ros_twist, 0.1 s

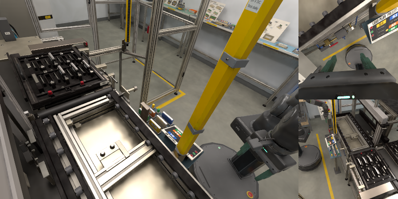R 467 177 233, 0 0 -100, 0 -100 0, 76. Base. Camera 919 284 686, -29 -69 -67, -95 27 13

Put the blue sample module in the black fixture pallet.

twist: {linear: {x: -0.001, y: -0.226, z: -0.036}, angular: {x: 0.00, y: 0.00, z: -0.26}}
gripper: {position: 0.036}
cmd_vel: {linear: {x: 0.000, y: 0.000}, angular: {z: 0.00}}
